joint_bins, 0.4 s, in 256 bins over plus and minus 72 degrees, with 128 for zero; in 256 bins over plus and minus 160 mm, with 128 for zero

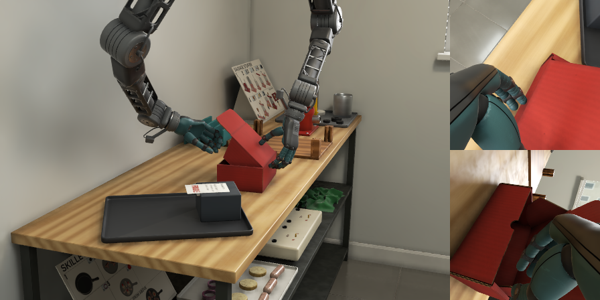R joints -24 30 -98 73 -115 -60 49, -101 -38 123, 84 13 -52, -16 99 -2, 18, tips 15 30 124, 21 63 125, 4 63 125, -12 64 121. L joints -19 47 -63 107 23 -41 53, -1 115 98, -70 -23 -67, -71 28 65, 76, tips 15 -1 124, 21 -92 125, 4 -92 125, -13 -93 122. Torso joints 746. Base. Camera 1115 -1362 589, -64 73 -25, 75 66 1

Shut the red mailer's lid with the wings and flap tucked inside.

123 123 124 122 127 109 163 49 128 128 128 128 128 128 128 128 128 128 128 128 128 128 128 128 128 128 128 201 128 128 129 128 128 128 128 128 128 128 128 128 128 128 128 128
